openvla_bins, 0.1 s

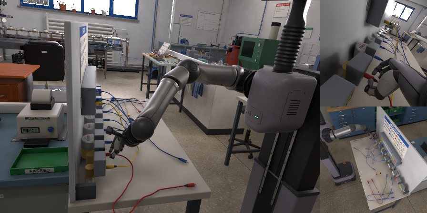R -177 171 789, -55 81 19, -18 -34 92, 7, tips 14 25 90, 15 51 92, 5 37 53, -8 36 47. Base. Camera 1352, 10 -94 -32

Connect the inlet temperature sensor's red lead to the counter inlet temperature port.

132 121 126 129 118 125 43 128 128 128 128 128 128 128 128 129 128 128 128 128 128 128
